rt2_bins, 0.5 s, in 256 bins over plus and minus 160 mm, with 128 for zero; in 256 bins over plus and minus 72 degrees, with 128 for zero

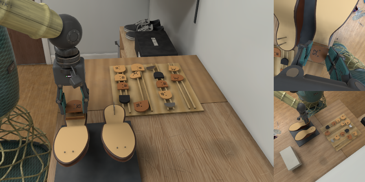R 503 -259 151, 0 0 -100, -99 -17 0, 51. Base. Camera 694 -889 655, -1 82 -58, 100 3 3

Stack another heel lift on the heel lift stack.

0 128 128 117 128 128 128 163 128 128 128
